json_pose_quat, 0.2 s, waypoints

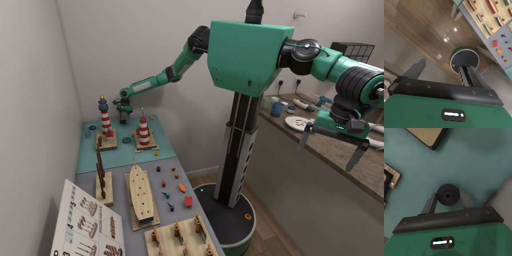R 197 -785 28, 25 5 -97, 20 -98 0, 57. L 443 420 451, 0 0 -100, 0 -100 0, 110. Base. Camera 1039 357 782, -73 -47 -50, -57 82 7
{"right": {"position": [0.197, -0.785, 0.028], "rotation": [0.013, -0.986, -0.101, -0.128], "gripper": 0.057}, "left": {"position": [0.443, 0.420, 0.451], "rotation": [0.001, 1.000, 0.000, -0.002], "gripper": 0.110}, "base": [0.000, 0.000, 0.000]}

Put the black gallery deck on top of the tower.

{"right": {"position": [0.203, -0.768, 0.068], "rotation": [0.016, -0.983, -0.130, -0.130], "gripper": 0.051}, "left": {"rotation": [0.001, 1.000, 0.000, -0.001]}}
